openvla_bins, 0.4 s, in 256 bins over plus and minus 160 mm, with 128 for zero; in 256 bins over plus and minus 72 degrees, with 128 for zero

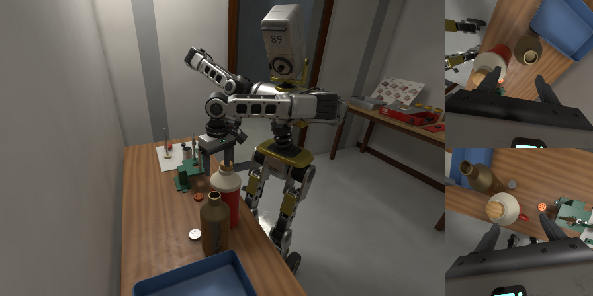R -3 -29 889, -23 95 20, -77 -30 57, 84. L -16 63 721, -1 87 49, -76 31 -57, 72. Base. Camera 753, 1 -88 -48

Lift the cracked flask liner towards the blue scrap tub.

148 163 92 126 163 153 194 122 162 123 129 57 89 168 128 128 128
